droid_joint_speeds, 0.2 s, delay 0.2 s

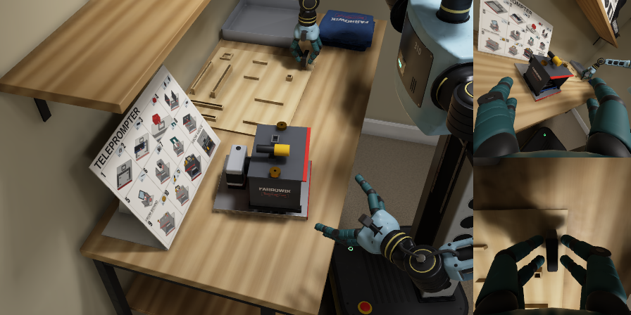R joints 59 108 -91 107 90 -58 -159, 276 -537 57, 0 0 -100, -93 37 0, 24, tips 18 -20 131, 19 20 131, -19 21 131, -19 -20 131. L joints 87 124 -120 125 -13 54 -172, 313 291 214, 48 -85 -20, -68 -51 53, 112, tips 19 66 131, 19 -66 131, -19 -66 131, -19 66 131. Torso joints 702. Base. Camera 521 958 1024, 1 -72 -69, -100 3 -5

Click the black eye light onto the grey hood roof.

[0.00, 0.00, 0.00, 0.00, 0.00, 0.00, 0.00, 1.00, 0.000, 0.017, 0.001, 0.000, -0.015, 0.000, 0.000, -0.014, 0.000, 0.000, 0.012, 0.000, 0.00, 0.00, 0.00, 0.00, 0.00, 0.00, 0.00, 0.00, 0.000, 0.000, 0.000, 0.000, 0.000, 0.000, 0.000, 0.000, 0.000, 0.000, 0.000, 0.000, 0.000, 0.000, 0.000, 0.00]
